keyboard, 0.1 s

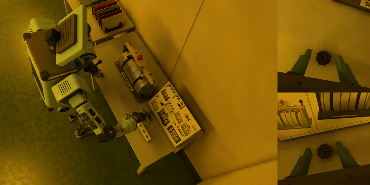R 256 1794 654, 56 77 32, 50 0 -86, 55. L -154 1792 1029, 39 88 26, 55 1 -84, 55. Base. Camera 1826, 8 90 43, 100 -9 0

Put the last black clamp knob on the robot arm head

R> f1 s1 L> d1 f2 q1
